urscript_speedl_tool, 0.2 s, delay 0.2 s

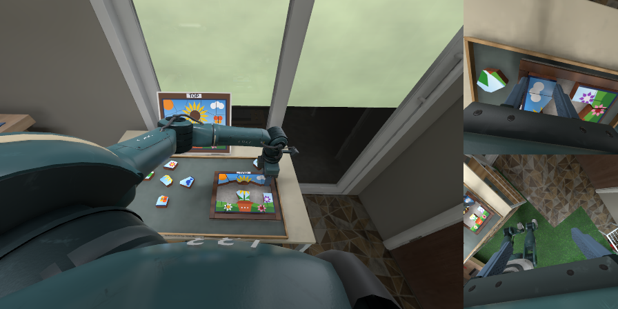R 444 89 34, 0 100 0, 85 0 -53, 110. L 140 553 404, 0 100 0, -3 0 -100, 49. Base. Head 32 46. Camera 1370, 0 72 70, 100 0 0

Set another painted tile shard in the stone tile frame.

speedl(in_tool([0.000, 0.000, 0.000, 0.00, 0.00, 0.00]), a=5) # right
rq_move(0) # right
speedl(in_tool([0.000, 0.000, 0.000, 0.00, 0.00, 0.00]), a=5) # left
rq_move(106) # left
set_base([0.000, 0.000, 0.00])
set_head([0.00, 0.00])
